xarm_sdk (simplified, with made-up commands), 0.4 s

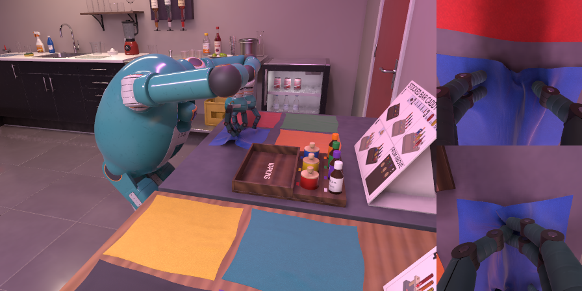R 353 13 55, -2 0 -100, -100 0 2, 0, tips 0 -5 145, 12 4 147, -12 1 145. L 349 193 23, -2 0 -100, 100 0 -2, 58, tips 0 39 145, 12 -37 147, -12 -37 146. Base. Camera 665 -1117 485, -30 87 -38, 95 32 -2
right.set_servo_cartesian([352.5, 12.7, 55.3, 179.1, 0.0, -90.2])
right.set_gripper_position(0)
right.move_thumb(0.0, -4.5, 145.2)
right.move_index(11.5, 4.4, 147.2)
right.move_middle(-11.5, 0.9, 145.2)
left.set_servo_cartesian([349.1, 192.8, 22.5, -179.1, -0.1, 90.0])
left.set_gripper_position(393)
left.move_thumb(0.0, 38.6, 145.1)
left.move_index(11.5, -36.8, 146.8)
left.move_middle(-11.5, -37.0, 146.4)
base.move(0.0, 0.0, 0.0)

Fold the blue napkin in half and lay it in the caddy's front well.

right.move_thumb(0.0, 25.0, 124.6)
right.move_index(11.5, -20.5, 132.8)
right.move_middle(-11.5, -18.8, 133.2)
left.set_servo_cartesian([349.2, 192.8, 19.2, -179.1, -0.1, 90.0])
left.set_gripper_position(392)
left.move_thumb(0.0, 38.6, 144.9)
left.move_index(11.5, -36.7, 146.4)
left.move_middle(-11.5, -37.1, 146.3)
base.move(0.1, 0.0, 0.0)
